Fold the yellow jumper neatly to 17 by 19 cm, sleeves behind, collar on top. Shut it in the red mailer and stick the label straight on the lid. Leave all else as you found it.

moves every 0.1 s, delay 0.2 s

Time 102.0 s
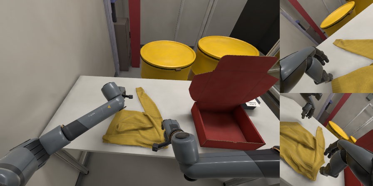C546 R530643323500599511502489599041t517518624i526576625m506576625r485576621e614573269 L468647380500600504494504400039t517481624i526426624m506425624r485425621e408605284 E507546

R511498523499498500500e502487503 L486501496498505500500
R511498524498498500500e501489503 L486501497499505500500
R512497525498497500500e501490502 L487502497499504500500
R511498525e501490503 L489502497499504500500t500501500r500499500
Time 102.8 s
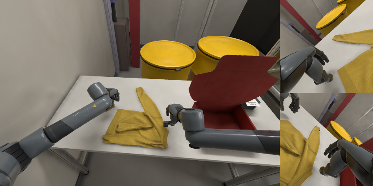C546 R540642344500600506494494600041t517518624i526576625m506576625r485576621e614563272 L457649377500600501480501402041t516482624i526425624m506424624r485424621e399600280 E507546

R506499513 L495502498
hold
hold
hold
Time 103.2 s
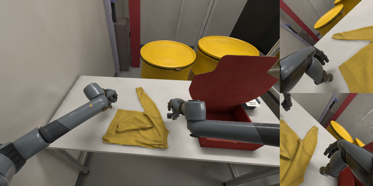C546 R543642350500600505493495600041t517518624i526576625m506576625r485576621e614562273 L455650377500600500477500403041t516482624i526425624m506424624r485424621e397599279 E507546

R500500500
R500501501500499500500 L503499498500501500500
R499501502500498500500 L508497495
R498501504499497500500 L513496491500502500500
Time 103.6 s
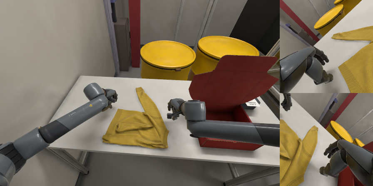C546 R543642350500600505492495600041t517518624i526576625m506576625r485576621e614562273 L455649377500600500477500403041t516482624i526425624m506424624r485424621e397599279 E507546

R498501505499496500500 L517495488500503500500
R497501506500495500500 L519494487500503500500
R497501506500495500500 L521494486500503500500
R497502507500494500500i500499500m500499500r500499500 L522495484499504500500
